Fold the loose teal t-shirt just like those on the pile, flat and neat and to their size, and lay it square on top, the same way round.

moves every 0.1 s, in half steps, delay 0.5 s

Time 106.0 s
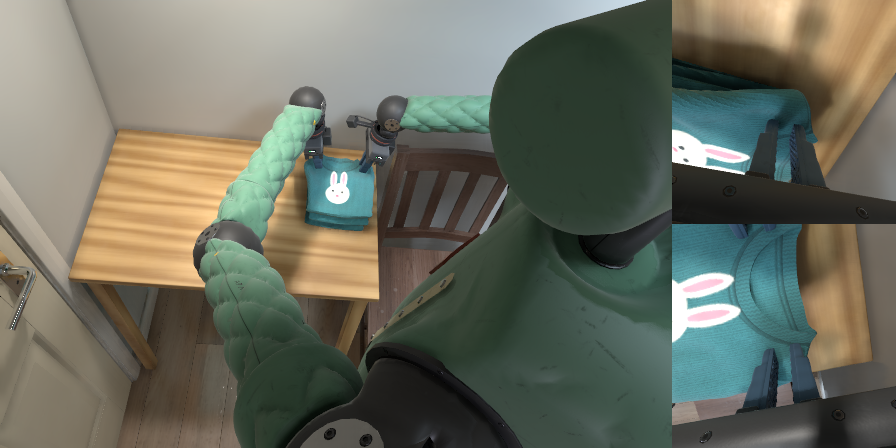C556 R551769476480598500503500600014e676671440 L521769477520598499503500600014e477689357

R520484485501500494504 L470484488500500504504
R525488483501500494500 L465488486502500505500
R531490481501500494504 L458488485501500507504
R533494480499500493500 L455492484499500506500
R533494480499500493500e512486499 L457494483499500506500
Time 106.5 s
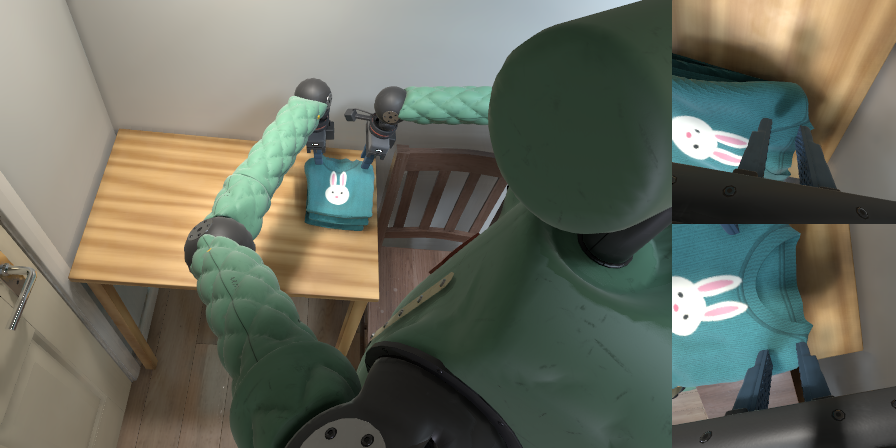C556 R552763475485599501503500600026e676668443 L521763477515599500503500600026e473687357

R522496486e506498496 L473496487
R510496493 L490496493
hold
hold
R500512496502500496500 L500510496500500504500
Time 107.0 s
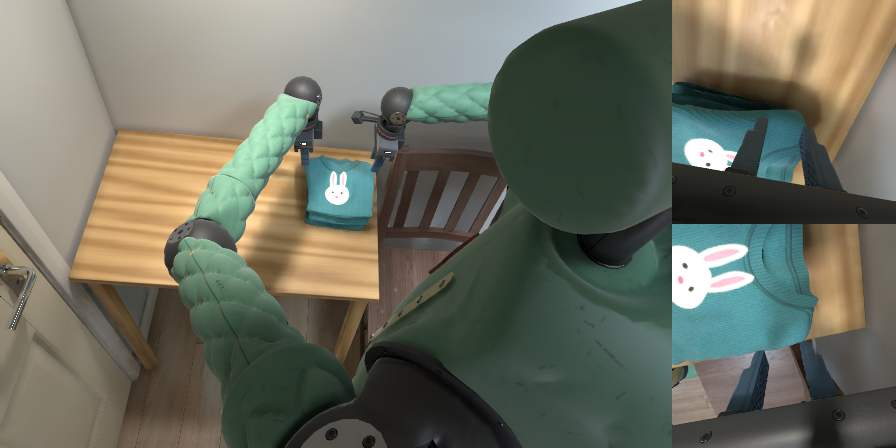C556 R559760471491600500503500600034e679661444 L510760474509600500503500600034e466685354

R502526492502500492503 L498524490501500507503
R502532490500500491500 L499532488500500509500
R501528494500500491500 L498530490500500509500
R501524494 L501524494
R500520496 L503520495501500503500
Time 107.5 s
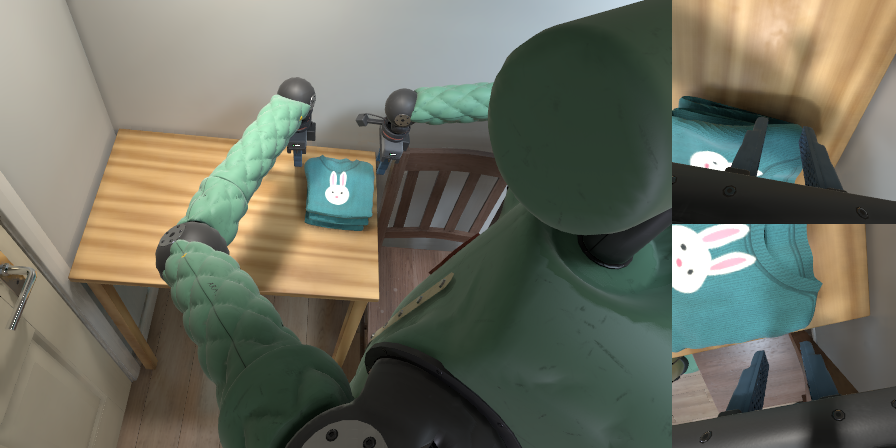C556 R562760470493600500503500600034e680659444 L507760473507600500503500600034e463685353

R501518498 L503516495
R499516497 L503514495
R495508496 L504508495
R493500497 L508500497
R491498496 L510496498
